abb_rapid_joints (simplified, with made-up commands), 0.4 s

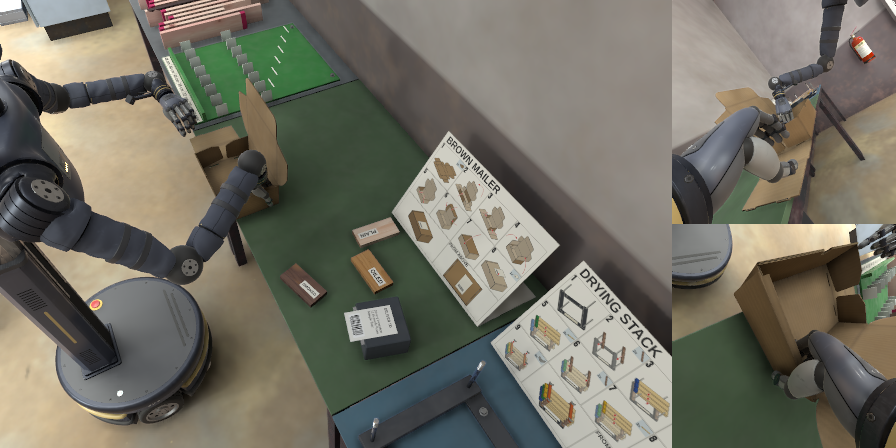R joints 39 18 -36 85 47 -87 -80, 581 -115 825, 41 -24 -88, -25 90 -36, 11, tips 21 39 122, 19 67 124, 4 61 124, -12 57 119, -24 64 108. L joints 8 48 -12 82 131 -78 -96, 446 264 864, 12 -69 -72, -10 71 -70, 36, tips 15 -21 125, 21 -72 126, 4 -72 125, -12 -73 122, -27 -75 109. Torso joints 698. Base. Camera 301 -1046 1933, 29 54 -79, 88 -48 0
T_ROB_R: MoveAbsJ [39.0,17.8,-36.1,84.9,47.3,-86.9,-79.8], v10, fine, tool0;
T_ROB_R: g_MoveTo 10.7;
T_ROB_R: Set_thumb [20.8,38.5,122.4];
T_ROB_R: Set_index [18.7,67.2,124.5];
T_ROB_R: Set_middle [3.9,61.3,123.6];
T_ROB_R: Set_ring [-12.0,57.1,119.3];
T_ROB_R: Set_little [-23.8,63.9,108.3];
T_ROB_L: MoveAbsJ [7.5,48.1,-11.6,82.0,131.4,-78.2,-95.7], v10, fine, tool0;
T_ROB_L: g_MoveTo 36.2;
T_ROB_L: Set_thumb [14.7,-21.1,124.5];
T_ROB_L: Set_index [21.1,-72.2,125.6];
T_ROB_L: Set_middle [4.0,-72.5,125.4];
T_ROB_L: Set_ring [-12.4,-72.8,121.6];
T_ROB_L: Set_little [-27.1,-74.9,108.9];
Set_torso [697.6];
Set_base [0.0,0.0,0.0];

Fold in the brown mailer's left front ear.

T_ROB_R: MoveAbsJ [34.4,18.0,-34.2,91.6,42.2,-85.3,-67.7], v80, fine, tool0;
T_ROB_R: g_MoveTo 20.4;
T_ROB_R: Set_thumb [14.7,31.4,124.6];
T_ROB_R: Set_index [20.7,70.9,125.4];
T_ROB_R: Set_middle [3.9,63.8,125.7];
T_ROB_R: Set_ring [-12.0,58.0,121.3];
T_ROB_R: Set_little [-27.8,65.0,109.2];
T_ROB_L: MoveAbsJ [23.0,49.6,-24.6,90.6,117.3,-71.9,-77.1], v200, fine, tool0;
T_ROB_L: g_MoveTo 36.7;
T_ROB_L: Set_thumb [14.9,-20.6,124.5];
T_ROB_L: Set_index [21.0,-72.2,125.6];
T_ROB_L: Set_middle [4.0,-72.6,125.3];
T_ROB_L: Set_ring [-12.4,-72.8,121.5];
T_ROB_L: Set_little [-27.1,-75.0,108.9];
Set_base [0.1,0.0,0.0];
